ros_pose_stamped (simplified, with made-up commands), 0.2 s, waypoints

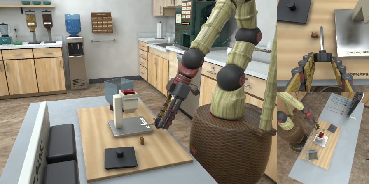R 425 120 86, 44 0 -90, 5 -100 2, 39. Camera 744 945 496, -24 -92 -31, -97 26 -1
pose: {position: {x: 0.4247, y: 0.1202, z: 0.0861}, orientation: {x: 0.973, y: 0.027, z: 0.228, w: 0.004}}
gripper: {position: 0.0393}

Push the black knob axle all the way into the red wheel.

pose: {position: {x: 0.4047, y: 0.0791, z: 0.1188}, orientation: {x: 0.975, y: 0.023, z: 0.220, w: 0.027}}
gripper: {position: 0.0303}
